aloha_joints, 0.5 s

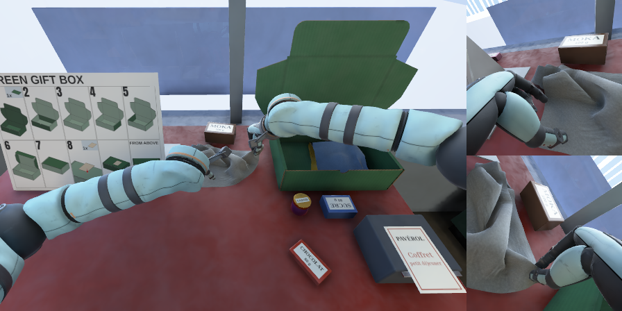R joints 100 44 -87 77 86 -55 57, 672 -65 845, 0 -1 -100, 92 40 -1, 0, tips 13 31 105, 14 42 105, 6 38 53. L joints 71 41 -56 107 61 -111 154, 599 75 838, 29 -36 -89, -78 -62 0, 32, tips 12 -9 104, 13 -69 106, 5 -37 62. Torso joints 155. Base. Head 0 30. Camera 214 0 1269, 72 0 -70, 0 -100 0
[1.233, 0.707, -0.970, 1.874, 1.064, -1.932, 2.688, 0.39, 0.012, -0.009, 0.104, 0.013, -0.069, 0.106, 0.005, -0.037, 0.062, 1.743, 0.762, -1.514, 1.351, 1.501, -0.967, 1.000, 0.00, 0.013, 0.031, 0.105, 0.014, 0.042, 0.105, 0.006, 0.038, 0.053, 0.155, 0.000, 0.000, 0.000, -0.001, 0.524]

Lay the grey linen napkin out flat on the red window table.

[1.216, 0.697, -0.983, 1.866, 1.031, -1.919, 2.693, 0.38, 0.012, -0.010, 0.104, 0.012, -0.070, 0.105, 0.005, -0.037, 0.062, 1.744, 0.763, -1.515, 1.354, 1.500, -0.968, 1.003, 0.00, 0.014, 0.042, 0.101, 0.016, 0.032, 0.101, 0.006, 0.038, 0.053, 0.155, 0.000, 0.000, 0.000, -0.001, 0.523]
